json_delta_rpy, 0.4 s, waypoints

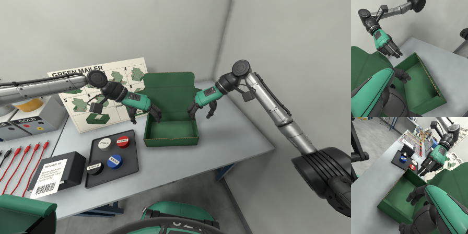R 478 -44 131, -2 3 -100, -23 97 3, 50, tips 15 15 124, 24 80 125, 6 79 125, -10 40 69, -22 39 59. L 426 182 132, 1 -4 -100, -23 97 -4, 85, tips 15 3 124, 23 -96 125, 7 -96 125, -10 -41 69, -21 -39 60. Base. Head 8 42. Camera 131 12 508, 66 10 -75, 14 -99 -2

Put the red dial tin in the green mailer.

{"right": {"position": {"x": -1.4, "y": -0.1, "z": 0.0}, "thumb": {"thumb_x": 0.1, "thumb_y": 0.1, "thumb_z": 0.0}, "index": {"index_x": 0.2, "index_y": 0.2, "index_z": 0.0}, "middle": {"middle_x": -0.5, "middle_y": 0.3, "middle_z": -0.8}, "ring": {"ring_x": 0.0, "ring_y": 0.0, "ring_z": -2.0}, "little": {"little_x": 0.5, "little_y": 0.0, "little_z": -0.8}}, "left": {"position": {"x": -2.0, "y": -0.2, "z": 0.9}, "rotation": {"roll": 0.0, "pitch": 0.1, "yaw": 0.0}, "thumb": {"thumb_x": 0.1, "thumb_y": -0.1, "thumb_z": 0.0}, "index": {"index_x": 0.0, "index_y": -0.2, "index_z": 0.0}, "middle": {"middle_x": 0.0, "middle_y": -0.2, "middle_z": 0.0}, "ring": {"ring_x": 0.0, "ring_y": 0.0, "ring_z": -2.0}, "little": {"little_x": 0.2, "little_y": 0.0, "little_z": 0.0}}}
